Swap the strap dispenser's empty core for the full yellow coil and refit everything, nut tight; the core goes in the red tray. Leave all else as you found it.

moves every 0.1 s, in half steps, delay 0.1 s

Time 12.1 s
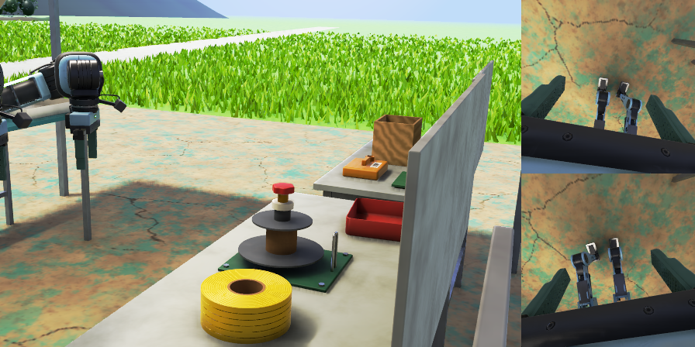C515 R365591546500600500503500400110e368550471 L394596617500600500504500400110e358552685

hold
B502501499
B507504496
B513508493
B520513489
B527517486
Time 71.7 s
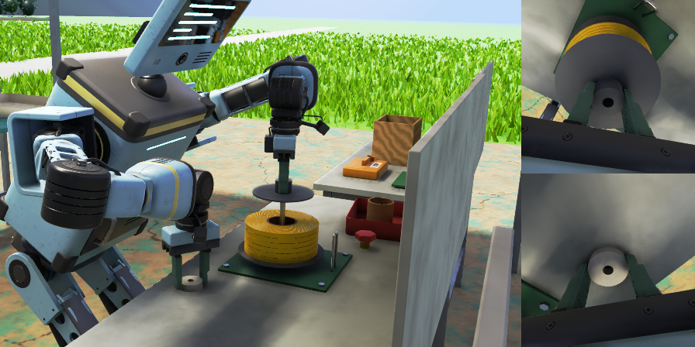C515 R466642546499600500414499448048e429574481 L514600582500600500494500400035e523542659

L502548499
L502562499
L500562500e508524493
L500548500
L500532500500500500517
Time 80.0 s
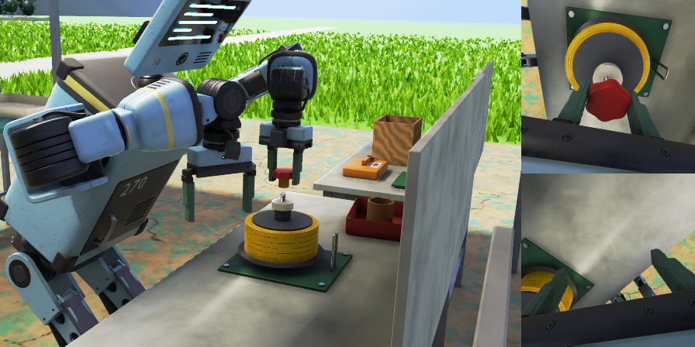C515 R482594520500600500415500448110e420557480 L515595582500600500587500450048e520535660

L499520498
L500522500
L500520500
L500520500
L500520500
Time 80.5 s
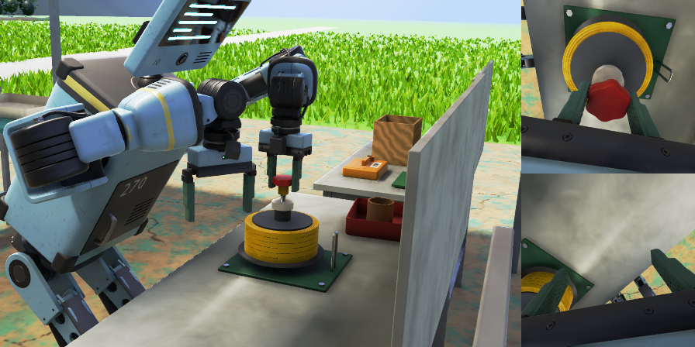C515 R482594520500600500415499448110e420557480 L515600582500600500587500450048e521537659

hold
L500504500
hold
hold
L502502499500550500500e503508498
L502502499502598499500
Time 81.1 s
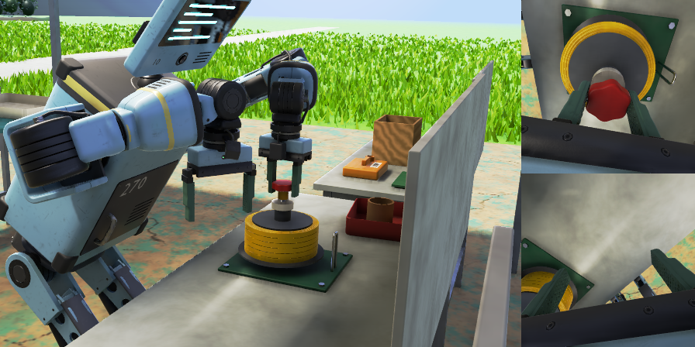C515 R482594520500600500415500448110e420557480 L515602582499600500584500446048e522539659

L502502499499614498500
L502502499500618500500e512526500
L502502499500618500500
L502502499499618498500e509522499
L500502500499618498500
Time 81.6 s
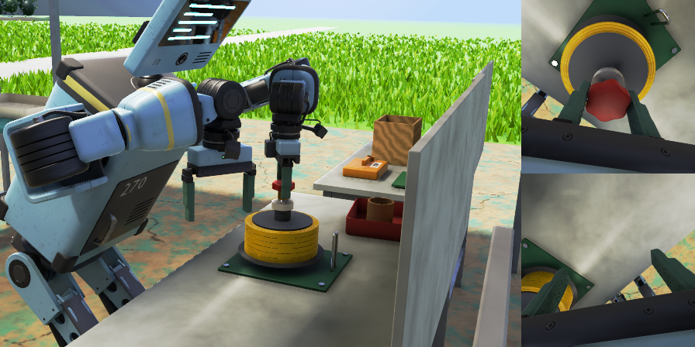C515 R482594520500600500415500448110e420557480 L515602582499600500503500400048e524545659

L500502500499618498500
L500502500500616500500e506520499
L500502500500618500500
L500502500500618500500
R500500500 L500502500500618500500e505518497
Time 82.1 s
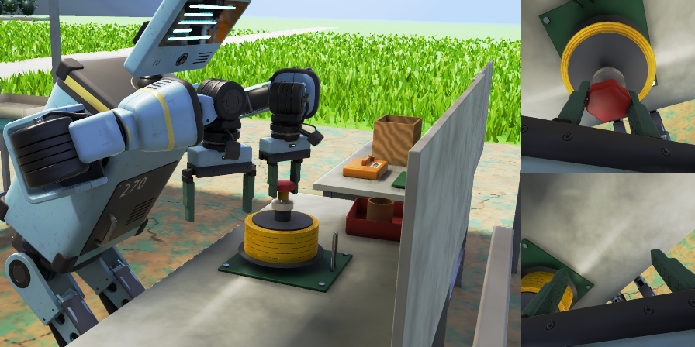C515 R482595520500600500415500448110e420557480 L514602582500600500407500463048e527552658

L500502500500618500500
L500502500500616500500
L500502500500616500500e503516498
L500502500500616500500
L501502502500618500500e503512501
